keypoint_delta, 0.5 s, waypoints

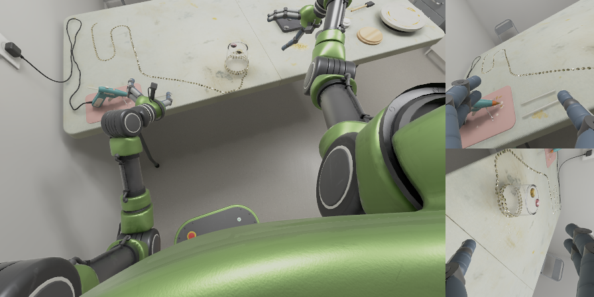R 218 527 732, -81 57 12, -57 -82 9, 126, tips 0 -73 146, 12 72 146, -12 71 146. L -254 557 476, -25 35 90, 87 49 5, 108, tips 0 63 145, 12 -62 146, -12 -62 146. Camera 674, 0 91 41, 100 0 0

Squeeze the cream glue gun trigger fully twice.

R500500500t500500500i500499500m500500500 L329553469416506502460443459t500501500i500500500m500499500
